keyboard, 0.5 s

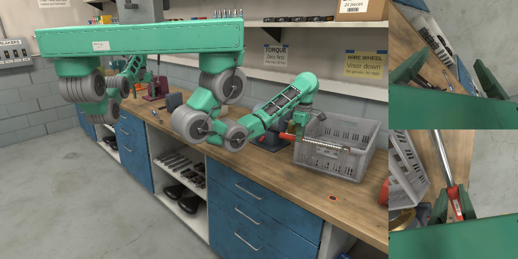R 421 516 999, 0 100 0, -61 0 -80, 23. L -318 436 1500, 0 100 0, -99 0 13, 104. Base. Camera 731, -2 41 91, 100 5 0

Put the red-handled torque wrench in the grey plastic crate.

R> d32 w26 q13 x23
